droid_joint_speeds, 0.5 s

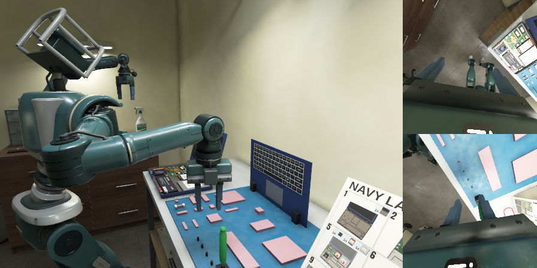R joints 96 134 -88 113 -91 97 -66, 121 -594 174, 1 0 -100, 70 -71 1, 40. L joints 141 37 -124 81 -52 99 -146, 472 250 406, 0 0 -100, 0 -100 0, 110. Torso joints 408. Base. Camera -335 -930 490, 77 60 -21, 62 -79 -1

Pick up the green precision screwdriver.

[-0.06, -0.06, 0.15, -0.52, 0.01, 0.07, -0.89, 0.63, 0.00, -0.01, 0.00, -0.02, 0.00, 0.01, -0.01, 0.00, -0.006, 0.000, 0.000, 0.000]
